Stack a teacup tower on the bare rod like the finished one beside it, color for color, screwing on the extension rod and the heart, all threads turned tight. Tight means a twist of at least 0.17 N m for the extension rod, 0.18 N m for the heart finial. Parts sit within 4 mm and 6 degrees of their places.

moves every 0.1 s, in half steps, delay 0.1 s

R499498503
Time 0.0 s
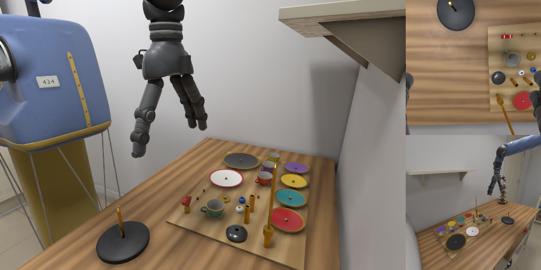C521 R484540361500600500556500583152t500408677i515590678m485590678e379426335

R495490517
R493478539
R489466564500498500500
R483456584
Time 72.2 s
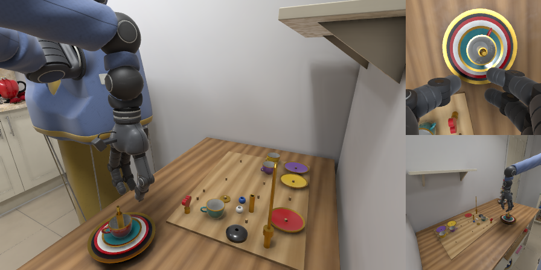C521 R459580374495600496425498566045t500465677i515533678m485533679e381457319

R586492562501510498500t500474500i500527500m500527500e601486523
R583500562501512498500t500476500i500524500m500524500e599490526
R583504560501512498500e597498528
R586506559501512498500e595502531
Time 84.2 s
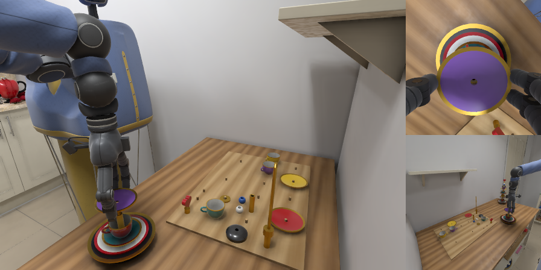C521 R445584365500600500482500598091t500443676i515556678m485556678e356469314

R500510503
R499510502
R499514502
R499518504
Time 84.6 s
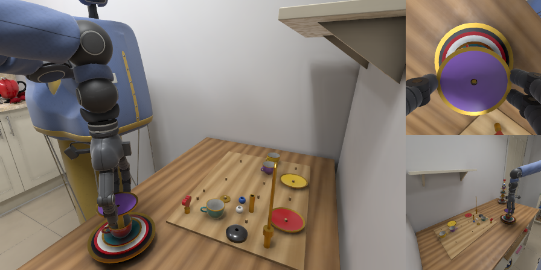C521 R445587365500600500482500598091t500443676i515556678m485556678e357471314

R500518503
R500514503
R499506504
Rt500508500i500491500m500497500
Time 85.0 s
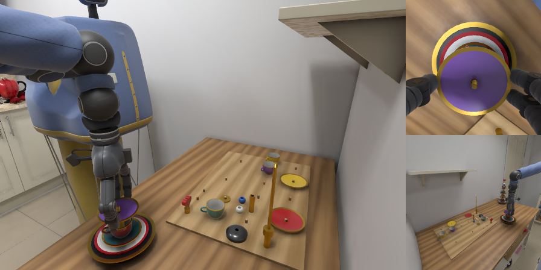C521 R445591365500600500482500598091t500443676i515556678m485556678e358473313

Rt500503500i500497500m500499500
Rt500499500i500501500m500501500
Rt500498500i500502500m500502500
Rt500497500i500503500m500504500
Rt500496500i500504500m500505500
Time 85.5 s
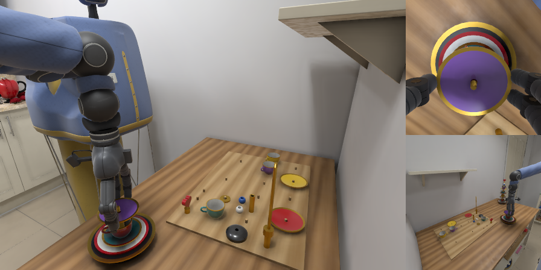C521 R445591365500600500482500598095t500441676i515558678m485558678e358473313

Rt500495500i500505500
Rt500497500
Ri500502500
hold
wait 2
